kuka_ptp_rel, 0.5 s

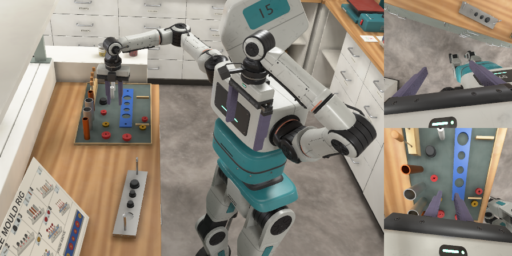R joints 68 93 -69 96 -89 89 -56, 356 -550 108, 0 1 -100, -86 50 0, 37. L joints 161 47 -104 104 -32 114 -115, 252 215 455, 0 0 -100, 0 -100 0, 128. Torso joints 398. Base. Camera 870 970 1169, -41 -69 -60, -88 47 7

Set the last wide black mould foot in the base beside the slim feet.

R: PTP_REL {A1 -2.61, A2 -5.82, A3 0.64, A4 -27.96, A5 -1.17, A6 -2.11, A7 -22.57}
